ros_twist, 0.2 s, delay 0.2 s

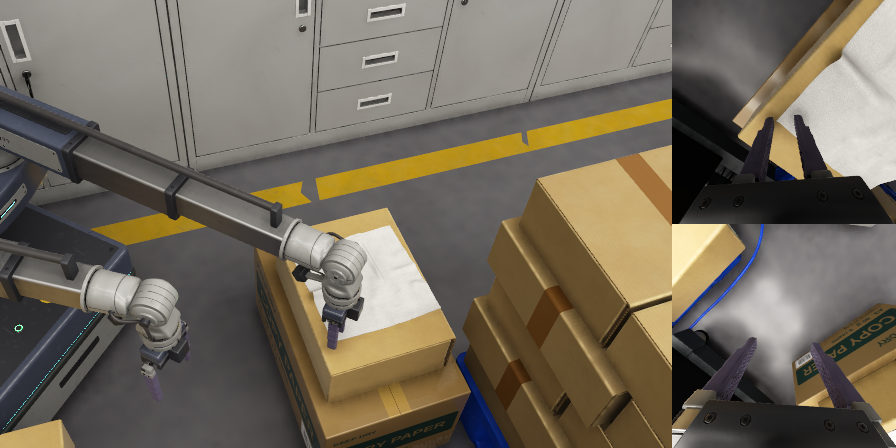R 599 -51 398, 0 0 -100, 0 100 0, 80. L 834 162 398, 0 1 -100, -6 100 1, 29. Camera 1068 -523 1608, -22 60 -77, 91 42 6

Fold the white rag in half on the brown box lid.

right_twist: {linear: {x: 0.000, y: 0.000, z: 0.000}, angular: {x: 0.00, y: 0.00, z: 0.00}}
right_gripper: {position: 0.080}
left_twist: {linear: {x: -0.001, y: 0.002, z: 0.005}, angular: {x: -0.04, y: -0.01, z: 0.00}}
left_gripper: {position: 0.000}
